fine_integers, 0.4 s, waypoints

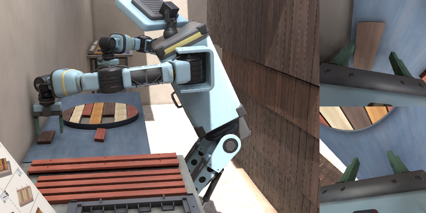R 419 -326 134, 0 0 -100, 97 -26 0, 70. L 661 205 34, 0 0 -100, -100 -3 0, 86. Base. Camera 323 1853 583, -8 -96 -27, -100 9 -2
41937,-32625,13416,-24901,-19137,-83,6955,66059,20477,3440,22530,-21890,5,8647,0,0,0

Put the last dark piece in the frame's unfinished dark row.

41946,-32616,13405,-24900,-19137,-79,6955,66439,21172,2270,22554,-21928,103,8647,-17,-7,1
